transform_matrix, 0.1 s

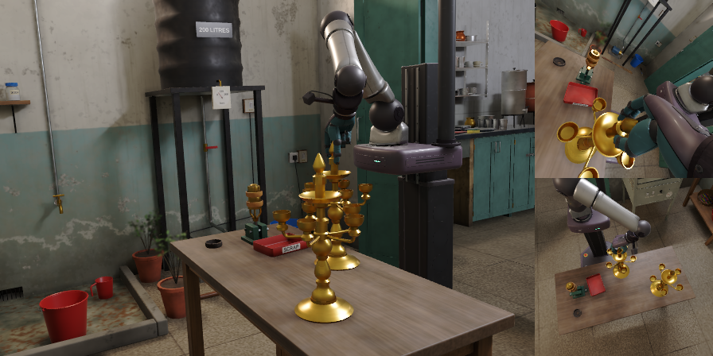R 381 218 305, 0 0 -100, -23 -97 0, 24, tips 15 27 124, 23 66 125, 6 65 125, -10 41 57, -22 41 51. Base. Camera 1010 1392 462, -34 -93 -15, -94 35 -5
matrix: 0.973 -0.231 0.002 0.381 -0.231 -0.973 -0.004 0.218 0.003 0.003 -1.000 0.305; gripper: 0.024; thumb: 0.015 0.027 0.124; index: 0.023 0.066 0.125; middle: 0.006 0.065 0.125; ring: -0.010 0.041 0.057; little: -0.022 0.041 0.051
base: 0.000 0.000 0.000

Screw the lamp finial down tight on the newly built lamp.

matrix: 0.926 0.377 0.006 0.381 0.377 -0.926 0.005 0.217 0.008 -0.002 -1.000 0.305; gripper: 0.029; thumb: 0.014 0.024 0.124; index: 0.023 0.069 0.125; middle: 0.006 0.069 0.125; little: -0.021 0.041 0.052
